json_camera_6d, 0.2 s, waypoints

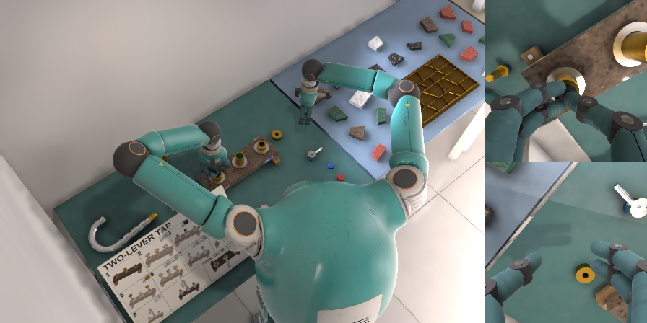R 226 -176 1797, -1 52 85, -10 85 -52, 53, tips 0 -35 145, 12 34 146, -12 35 147. L -90 33 1669, 5 51 86, 100 -9 0, 0, tips 0 6 142, 12 -9 145, -12 -8 145. Base. Camera 1545, 1 -53 -85
{"right": {"position": [0.226, -0.176, 1.797], "rotation": [0.995, 0.086, -0.044, -0.097, 0.849, -0.520], "gripper": 0.053, "thumb": [0.000, -0.035, 0.145], "index": [0.012, 0.034, 0.146], "middle": [-0.012, 0.035, 0.147]}, "left": {"position": [-0.090, 0.033, 1.669], "rotation": [-0.077, -0.855, 0.513, 0.996, -0.091, -0.003], "gripper": 0.000, "thumb": [0.000, 0.006, 0.142], "index": [0.012, -0.009, 0.145], "middle": [-0.012, -0.008, 0.145]}, "base": [0.000, 0.000, 0.000]}

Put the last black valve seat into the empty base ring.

{"right": {"position": [0.227, -0.176, 1.795], "rotation": [0.996, 0.085, -0.040, -0.094, 0.848, -0.522], "gripper": 0.052, "thumb": [0.000, -0.035, 0.145], "index": [0.012, 0.034, 0.146], "middle": [-0.012, 0.035, 0.147]}, "left": {"position": [-0.086, 0.033, 1.667], "rotation": [-0.076, -0.855, 0.513, 0.996, -0.092, -0.006], "gripper": 0.000, "thumb": [0.000, 0.005, 0.142], "index": [0.012, -0.005, 0.144], "middle": [-0.012, -0.005, 0.144]}, "base": [0.000, 0.000, 0.000]}
